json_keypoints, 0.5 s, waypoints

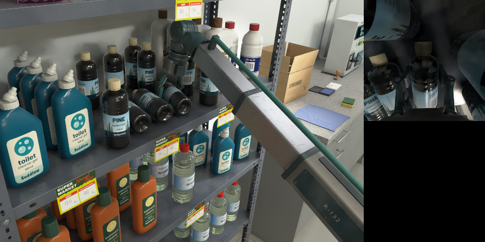R 857 -108 1298, 17 12 -98, -37 -91 -17, 57. Base. Camera 107 663 1756, 59 -66 -46, -74 -67 3
{"arm": {"points": [836.0, -121.5, 1415.9, 870.9, -72.5, 1305.1, 842.7, -142.7, 1291.8]}, "base": [0.0, 0.0, 0.000]}

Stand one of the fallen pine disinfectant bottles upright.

{"arm": {"points": [784.2, -101.0, 1449.6, 860.3, -74.1, 1354.8, 840.4, -136.4, 1344.3]}}
